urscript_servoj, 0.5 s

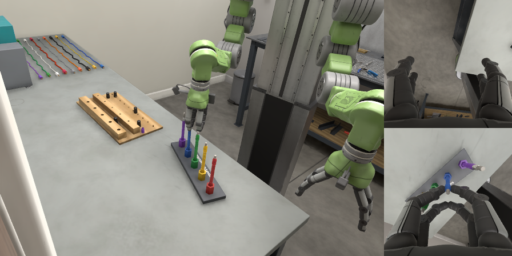R joints -18 -34 70 76 122 145 -65, 398 -98 149, 0 0 -100, -91 -42 0, 7, tips 18 -11 146, 18 12 146, -18 5 144, -18 -6 144. L joints 26 -16 72 55 122 145 -174, 452 376 178, 0 0 -100, 0 -100 0, 126, tips 18 74 147, 18 -74 147, -18 -74 147, -18 74 147. Torso joints 841. Base. Camera 1054 394 670, -67 -51 -54, -65 76 8
servoj([-0.3070, -0.5973, 1.2225, 1.3182, 2.1337, 2.5246, -1.1346]) # right
rq_move(241) # right
set_thumb([0.018, -0.011, 0.146]) # right
set_index([0.018, 0.012, 0.146]) # right
set_middle([-0.018, 0.005, 0.144]) # right
set_ring([-0.018, -0.006, 0.144]) # right
servoj([0.4481, -0.2776, 1.2579, 0.9646, 2.1299, 2.5335, -3.0299]) # left
rq_move(0) # left
set_thumb([0.018, 0.074, 0.147]) # left
set_index([0.018, -0.074, 0.147]) # left
set_middle([-0.018, -0.074, 0.147]) # left
set_ring([-0.018, 0.074, 0.147]) # left
set_torso([0.841])
set_base([0.000, 0.000, 0.0000])

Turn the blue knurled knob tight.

servoj([-0.2832, -0.4469, 1.0745, 1.3605, 2.0391, 2.6411, -0.1266]) # right
rq_move(255) # right
set_thumb([0.018, 0.003, 0.139]) # right
set_index([0.018, -0.009, 0.136]) # right
set_middle([-0.018, -0.009, 0.137]) # right
set_ring([-0.018, 0.008, 0.137]) # right
servoj([0.4485, -0.2803, 1.2635, 0.9627, 2.1283, 2.5357, -3.0319]) # left
